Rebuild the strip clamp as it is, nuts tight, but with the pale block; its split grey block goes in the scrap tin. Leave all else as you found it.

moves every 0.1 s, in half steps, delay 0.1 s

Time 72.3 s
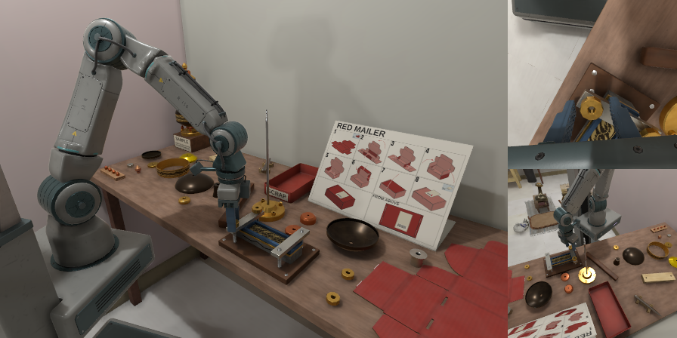C524 R485616425500600500511500599042e418506450

R500500500500500500460
R500500500500500500472
hold
R499500502500476500500
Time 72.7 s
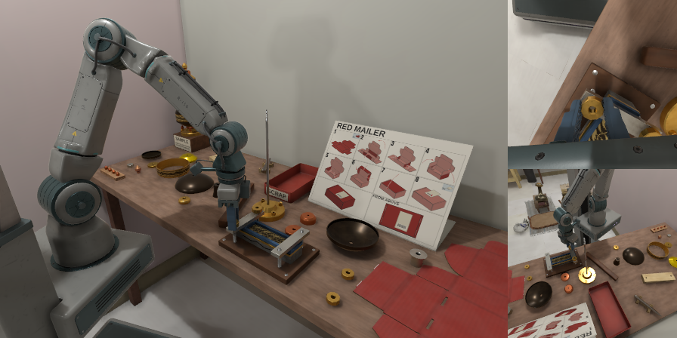C524 R485616424500600500511500599026e418506450

R499500502500434500500
R499500502500400500500
R499500502502388501500
R499500502502386501500
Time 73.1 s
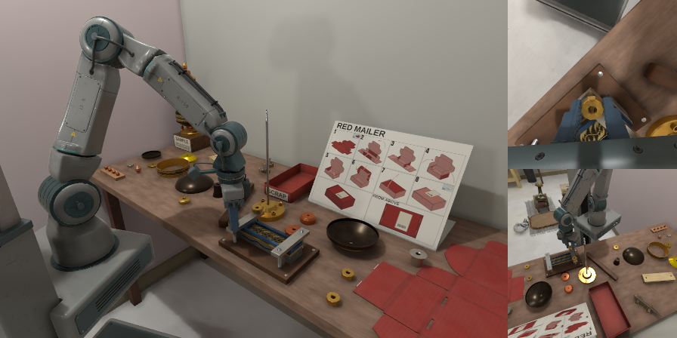C524 R485616424500600500474500596026e417505446

R499500502502386501500
R499500502502386501500
R499500502502386501500
R499500502501388502500
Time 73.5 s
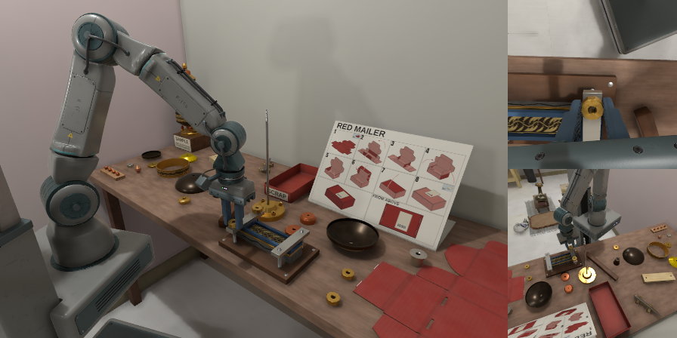C524 R485616424501600499413501549026e417504440

R499500502501388502500
R499500502501388502500
R499500502501388502500
R499500502501388502500
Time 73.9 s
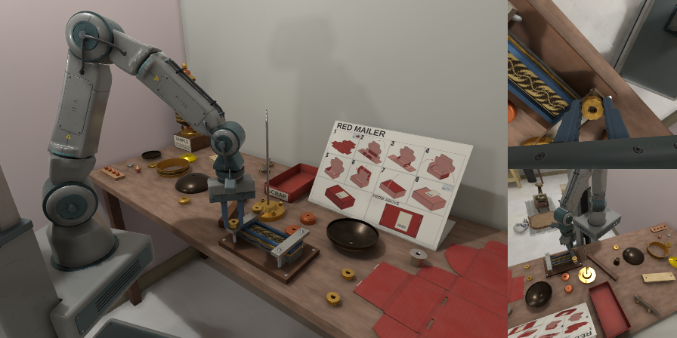C524 R485616424501600499404501474026e416503436

R499500502501386502500
R499500502501386502500
R499500502501388502500
R499500502501388504500
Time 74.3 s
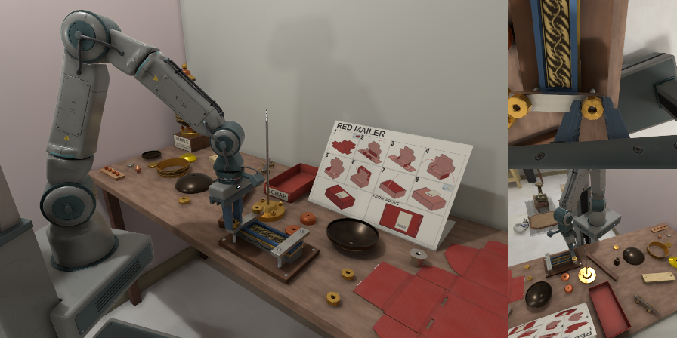C524 R485616424501600500451501413026e416502432

R499500502499388504500
R499500502499388502500
R499500502499388502500
R499500502499386502500
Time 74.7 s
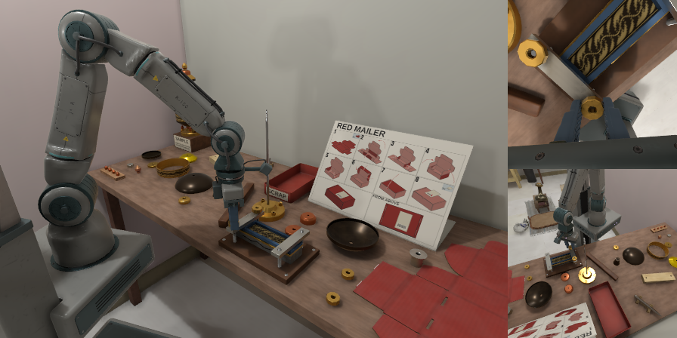C524 R485616424501600500516500401026e416502429

R499500502499386502500
R499500502499388502500
R499500502499388502500
R499500502501388502500
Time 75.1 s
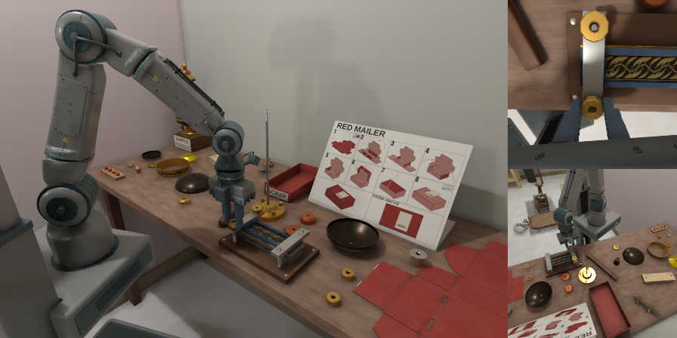C524 R485616424501600500581499442026e416502427

R500500500501388502500
R500500500499388502500
R500500500499386502500
R499500502501386502500
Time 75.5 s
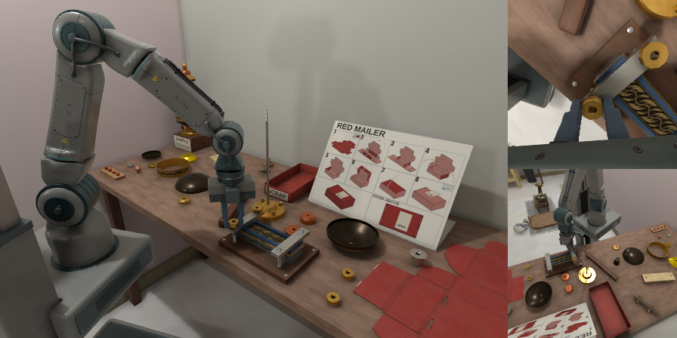C524 R485616424501600500599499516026e416502425

R499500502501386502500
R499500502499390502500
R499500502499396502500
R499500502501418502500
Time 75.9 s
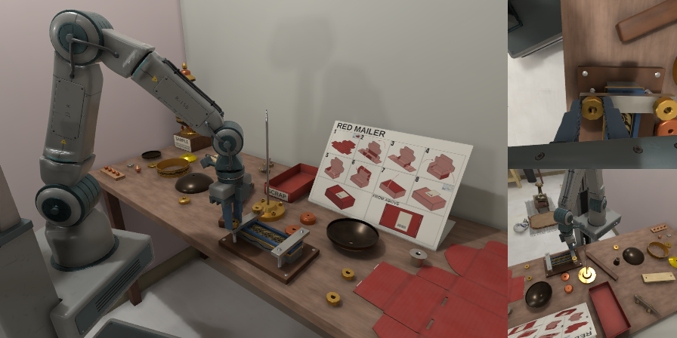C524 R485616424501600500559500581026e416502422

R499500502499450502500
R499500502499478502511
hold
hold
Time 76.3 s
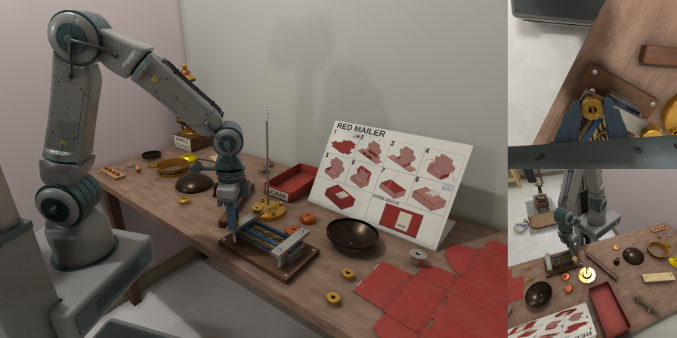C524 R485616424501600500514500599026e416502421

R501500498
R501500498500524500500
R500500500500564500500
R500500500500598500500
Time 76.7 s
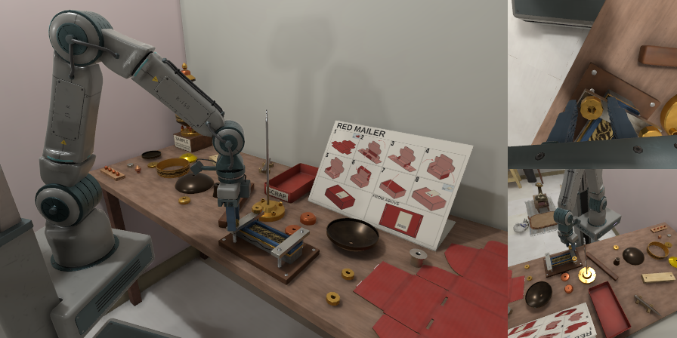C524 R485616425500600500517500599037e416502421

R500500500498610499500
R500500500498612499500
R499500502498612499500
R500500500500612500500e501500504
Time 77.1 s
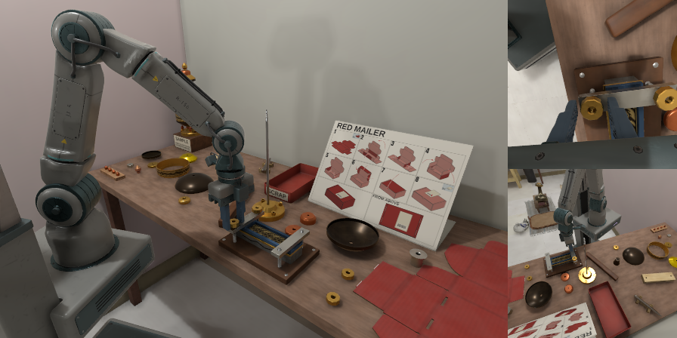C524 R485616425500600500577500563037e416502424

R500500500500610500500
R501500498500610500500
R500500500498610499500
R500500500498612499500
